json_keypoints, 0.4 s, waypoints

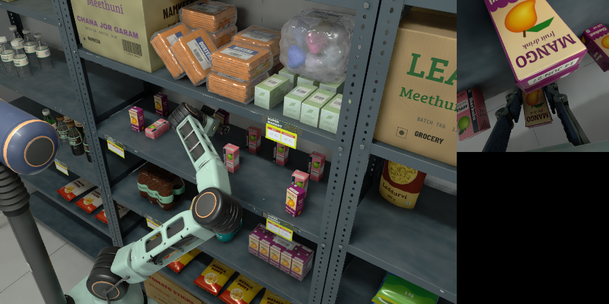R 631 94 1207, 80 16 -58, -4 98 21, 41. Base. Camera -366 -681 2021, 65 48 -59, 59 -81 -1
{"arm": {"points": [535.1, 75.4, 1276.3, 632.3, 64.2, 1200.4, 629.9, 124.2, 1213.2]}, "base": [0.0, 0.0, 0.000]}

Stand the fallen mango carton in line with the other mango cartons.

{"arm": {"points": [543.7, 109.5, 1260.1, 633.5, 81.1, 1180.0, 633.9, 140.7, 1181.6]}, "base": [0.0, 0.1, 0.000]}
